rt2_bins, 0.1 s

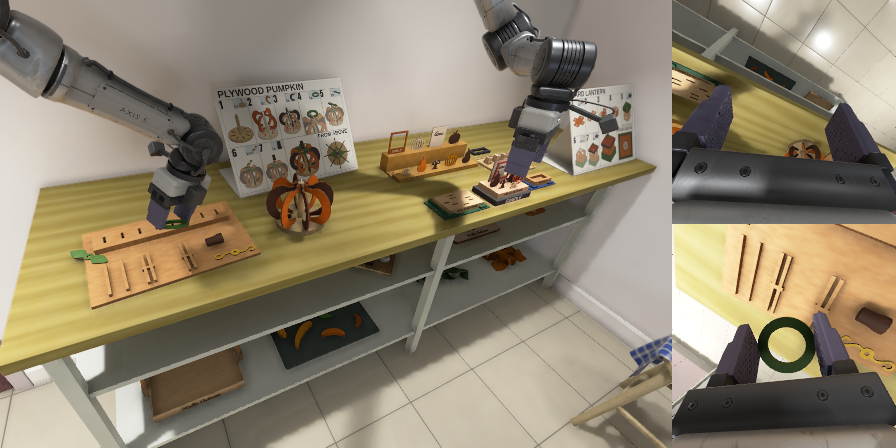R -20 -372 130, -18 -39 -90, -35 88 -32, 55. L 413 165 280, 5 -4 -100, 12 -99 4, 94. Base. Camera 612 -541 555, -57 58 -59, 67 74 7

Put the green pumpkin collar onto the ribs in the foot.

0 129 147 133 135 118 94 119 128 128 128 128 128 128 0 128 128 128
